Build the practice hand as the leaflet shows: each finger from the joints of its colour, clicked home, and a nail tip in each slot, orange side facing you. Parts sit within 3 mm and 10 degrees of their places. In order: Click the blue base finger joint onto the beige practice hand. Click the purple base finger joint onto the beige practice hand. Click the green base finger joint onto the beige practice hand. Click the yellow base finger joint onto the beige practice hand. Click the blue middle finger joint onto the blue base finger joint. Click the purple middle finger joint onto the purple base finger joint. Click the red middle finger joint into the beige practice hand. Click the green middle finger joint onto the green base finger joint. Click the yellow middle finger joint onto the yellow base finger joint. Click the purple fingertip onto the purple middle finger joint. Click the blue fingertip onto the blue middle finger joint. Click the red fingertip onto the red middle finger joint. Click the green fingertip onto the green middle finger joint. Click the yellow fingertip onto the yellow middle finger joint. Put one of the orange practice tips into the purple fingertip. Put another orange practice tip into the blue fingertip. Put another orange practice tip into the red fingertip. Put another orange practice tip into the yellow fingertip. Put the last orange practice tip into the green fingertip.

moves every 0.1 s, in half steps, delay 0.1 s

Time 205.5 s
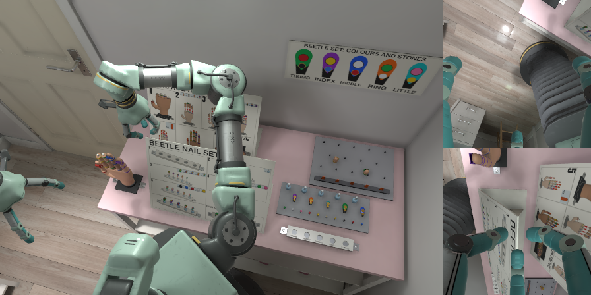C560 R427708386505600500571497570028t500478647i519511647m481511647e489666387 L364688319500600500573500568142t500582647i571459647m429459647e336645256

R665502501500554498500
R665508501500554498500
R663514500500554500500
R661518502502554500500
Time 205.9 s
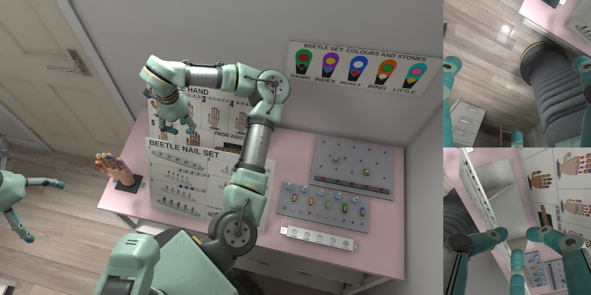C560 R455709386504600499590496544028t500478647i519511647m481511647e516670384 L364688319500600500573500568142t500582647i571459647m429459647e336645256

R661526500502554498500
R659530502502554498500
R659536500500554498500
R657540500500554500500
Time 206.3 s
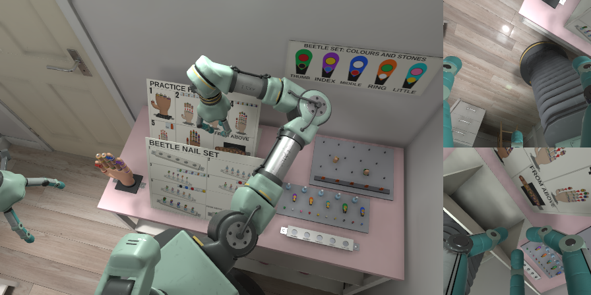C560 R482714387504600498599496513028t500478647i519511647m481511647e541679374 L364688319500600500573500568142t500582647i571459647m429459647e336645256

R655544500500554500500e602570409
R655546500502554498500e595552397 Le500498504
R657546500502554498500e590526388
R658548496502554498500e582508380
